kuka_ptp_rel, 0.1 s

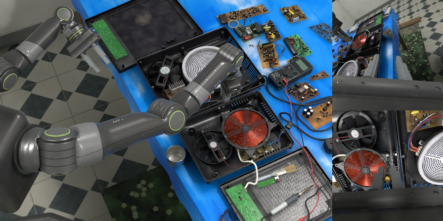R joints 54 39 33 28 -94 -151, 636 -531 164, 0 0 -100, 76 65 0, 14. L joints 55 -7 44 65 -100 55, 576 -109 223, -38 -80 -46, -60 59 -54, 35. Torso joints 694. Camera -436 -741 1699, 51 20 -83, 34 -94 -2

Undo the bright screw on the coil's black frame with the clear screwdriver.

R: PTP_REL {A1 -0.12, A2 0.07, A3 0.10, A4 0.17, A5 0.07, A6 12.91}
R: GRIP(0.0)
